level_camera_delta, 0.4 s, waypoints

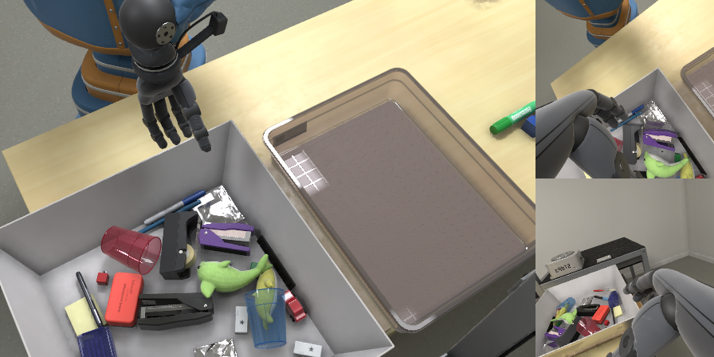R -495 722 584, 80 59 -6, -3 -6 -100, 96, tips 17 -13 122, 29 106 124, 6 107 125, -18 107 121. L -99 737 521, 37 78 -51, 46 -63 -62, 82, tips 17 2 124, 28 -96 125, 6 -96 125, -17 -97 121. Camera 998, 2 85 52, 100 -3 0

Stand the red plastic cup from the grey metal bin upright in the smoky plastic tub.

R500500500 L477523486505460534501t500501500i500500500m500500500r500500500
